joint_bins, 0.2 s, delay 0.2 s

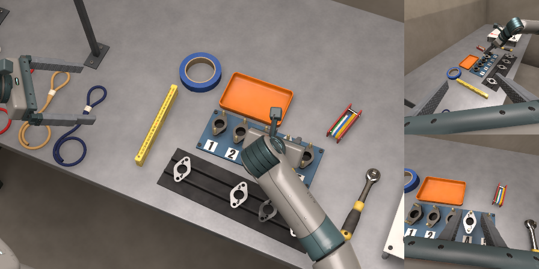R joints 46 55 -48 118 38 -83 -123, 663 -359 84, 61 -8 -79, -13 -99 0, 50. L joints 48 33 -23 135 -110 86 15, 550 76 283, 45 -71 -54, -84 -55 2, 128. Torso joints 621. Camera -60 -455 1507, 42 18 -89, 30 -95 -5

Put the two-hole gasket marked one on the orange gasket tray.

126 127 127 127 126 130 129 99 128 128 128 128 128 128 128 255 128
